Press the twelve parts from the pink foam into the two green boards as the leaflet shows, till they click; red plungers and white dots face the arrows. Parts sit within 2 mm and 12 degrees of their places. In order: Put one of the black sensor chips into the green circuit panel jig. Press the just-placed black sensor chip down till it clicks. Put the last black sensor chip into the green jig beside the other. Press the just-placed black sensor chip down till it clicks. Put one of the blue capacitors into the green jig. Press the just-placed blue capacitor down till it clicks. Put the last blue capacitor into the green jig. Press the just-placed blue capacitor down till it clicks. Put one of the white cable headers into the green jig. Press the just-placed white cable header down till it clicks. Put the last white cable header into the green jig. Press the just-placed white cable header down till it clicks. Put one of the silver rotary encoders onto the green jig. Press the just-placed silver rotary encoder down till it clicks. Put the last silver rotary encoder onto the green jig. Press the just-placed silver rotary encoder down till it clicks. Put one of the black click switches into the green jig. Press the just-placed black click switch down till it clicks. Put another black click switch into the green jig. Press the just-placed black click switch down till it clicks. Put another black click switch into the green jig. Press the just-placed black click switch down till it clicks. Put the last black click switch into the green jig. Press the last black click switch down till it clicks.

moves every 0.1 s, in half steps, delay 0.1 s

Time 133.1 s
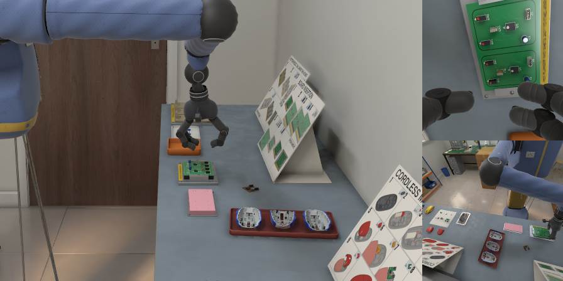C517 R497673807514597519402511517042t500468659i515535661m485530660e500554690

R449450456508500483500e497464459
R453466460506502484500
R459478465505502486500
R468492473504500490500
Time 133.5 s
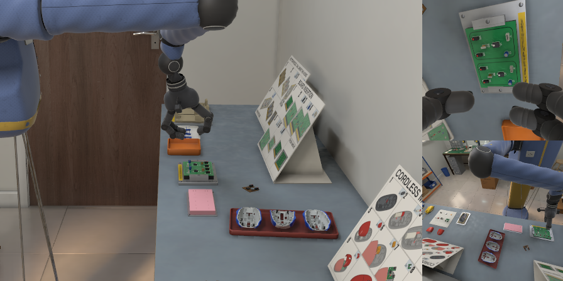C517 R486662797527593525405523519040t500468659i515531660m485530660e499545680

R479496484503500494500
R490500493500500497500
R496500499
hold
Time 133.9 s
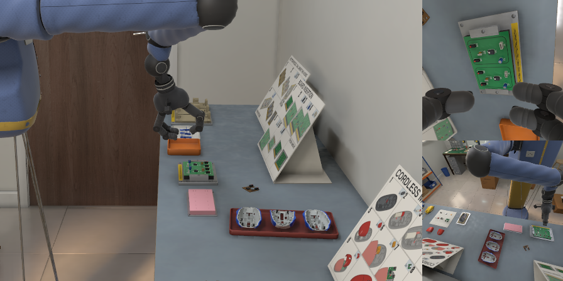C517 R482661792532591527406527520040t500468659i515531660m485530660e499545678

hold
hold
hold
hold
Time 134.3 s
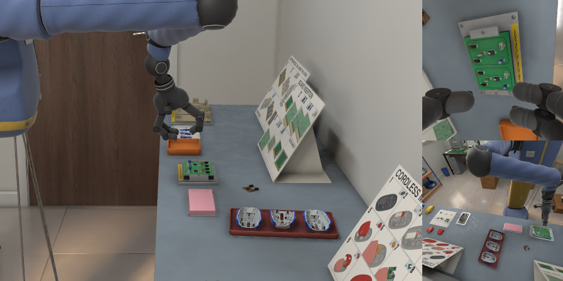C517 R482661792532591527406527520040t500468659i515531660m485530660e499545678

hold
hold
hold
hold
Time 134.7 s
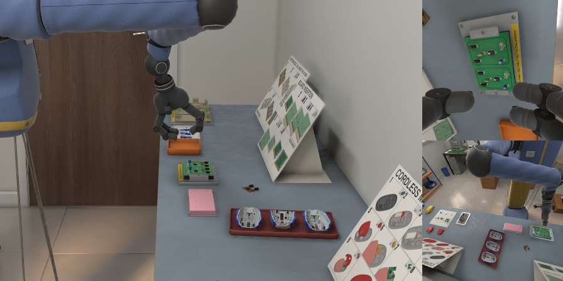C517 R482661792532591527406527520040t500468659i515531660m485530660e499545678

done
